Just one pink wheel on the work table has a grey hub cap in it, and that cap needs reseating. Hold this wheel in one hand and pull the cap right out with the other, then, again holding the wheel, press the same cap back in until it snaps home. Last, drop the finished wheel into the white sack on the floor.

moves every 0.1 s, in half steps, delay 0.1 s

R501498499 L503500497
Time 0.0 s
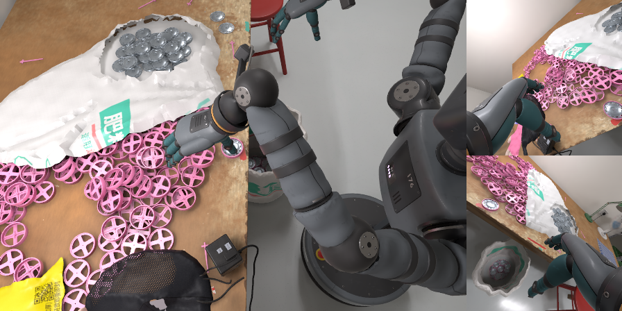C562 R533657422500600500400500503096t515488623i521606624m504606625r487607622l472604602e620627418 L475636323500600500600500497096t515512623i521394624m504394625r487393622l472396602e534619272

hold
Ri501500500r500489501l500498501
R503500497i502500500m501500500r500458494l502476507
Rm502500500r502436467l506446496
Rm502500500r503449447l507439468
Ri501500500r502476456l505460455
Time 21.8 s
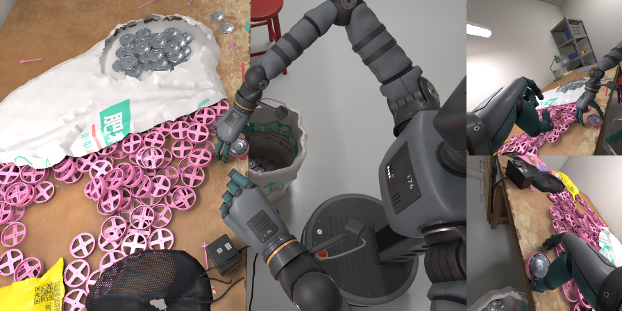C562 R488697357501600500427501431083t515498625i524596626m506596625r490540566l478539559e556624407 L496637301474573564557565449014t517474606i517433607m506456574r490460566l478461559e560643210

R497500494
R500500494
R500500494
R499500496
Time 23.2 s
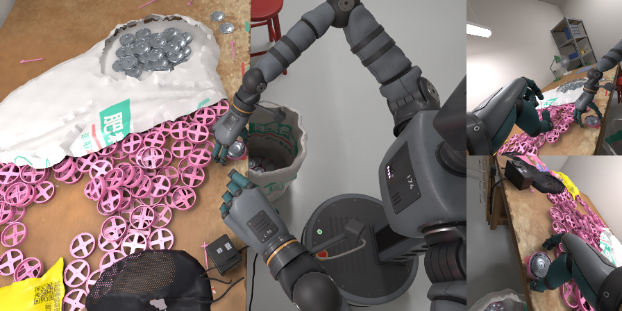C562 R487697356501600500427501431079t515500625i524594626m506594625r490540566l478539559e555624406 L496637301474573564557565449014t517474606i517433607m506456574r490460566l478461559e560643210

Rt500499500i500500499m499500500
R504500502i500500499m500501500
Rt500501500i500498500m500497500
Rt500504500i500493501m500495500
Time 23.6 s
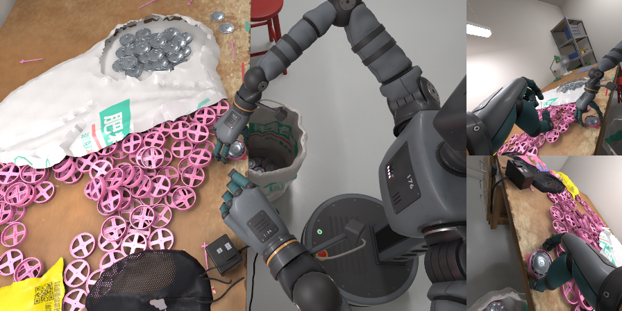C562 R488697356501600500427501431079t515500625i524594625m506594625r490540566l478539559e556624407 L496637301474573564557565449014t517474606i517433607m506456574r490460566l478461559e560643210

Rm500495500
Rt500504500i500495500m500495500
Rt500504500i500496500m500495500
Ri500497500m500495500
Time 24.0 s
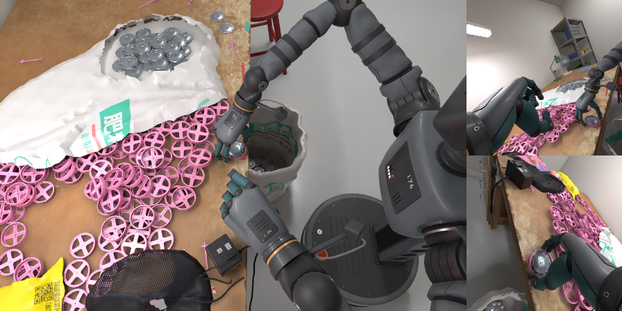C562 R488697356501600500427501431066t515506625i523586626m506587625r490540566l478539559e556624407 L496637301474573564557565449014t517474606i517433607m506456574r490460566l478461559e560643210

Rt500503500i500496500m500495500
Rt500503500i500496500m500495500
Rt500499500i500501500m500495500
Rt500503500i500499500m500499500
Rt500511500i500496500m500497500r500500498l501500499
Rt501518499i500492499m500494499r500500497l501500497
Rt501518498m500493498
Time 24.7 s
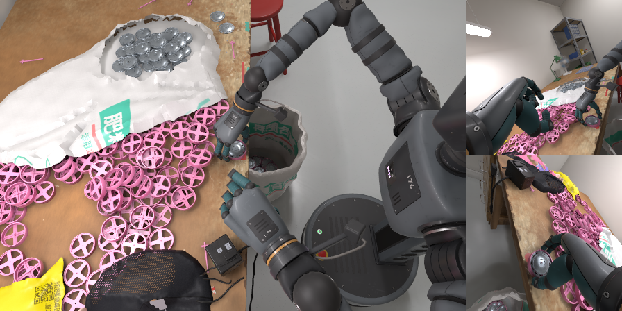C562 R488697356501600500427501431061t515507625i524583626m506583625r490541565l478539559e556624407 L496637301474573564557565449014t517474606i517433607m506456574r490460566l478461559e560643210

Rt501518498i499491499m500491498r500500497l501500497
Ri499490499m500490498r500500497l501501498
Rl501501498
Rr500500497l500500498
